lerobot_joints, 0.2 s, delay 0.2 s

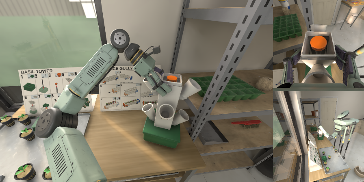R joints -29 89 52 100 45 90 39, 566 -266 1118, -45 -65 -62, -82 57 0, 93. Torso joints 618. Base. Head -18 36. Camera 239 -27 1363, 77 -25 -59, -31 -95 0
{"j1.pos": -29.3, "j2.pos": 88.5, "j3.pos": 52.3, "j4.pos": 99.8, "j5.pos": 45.5, "j6.pos": 89.8, "j7.pos": 39.1, "grip.pos": 77, "t1.pos": 618.0, "forward.pos": 0.0, "left.pos": 0.0, "turn_left.pos": 0.0, "pan.pos": -18.2, "tilt.pos": 36.0}

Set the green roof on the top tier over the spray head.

{"j1.pos": -35.2, "j2.pos": 90.3, "j3.pos": 49.1, "j4.pos": 94.8, "j5.pos": 43.4, "j6.pos": 95.4, "j7.pos": 38.5, "grip.pos": 77, "t1.pos": 617.9, "forward.pos": -0.2, "left.pos": 0.0, "turn_left.pos": 0.0, "pan.pos": -18.2, "tilt.pos": 36.0}
